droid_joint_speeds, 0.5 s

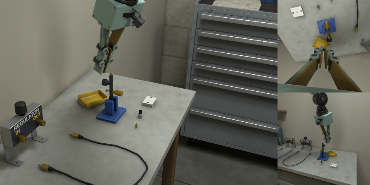R joints 29 43 101 20 19 -28, 826 -397 158, 32 -5 -95, 32 95 6, 5. Torso joints 164. Camera 373 479 606, 30 -82 -48, -93 -36 3

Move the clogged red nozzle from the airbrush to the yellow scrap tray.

[0.00, 0.25, -0.18, 0.15, -0.06, 0.06, 1.00, 0.000]
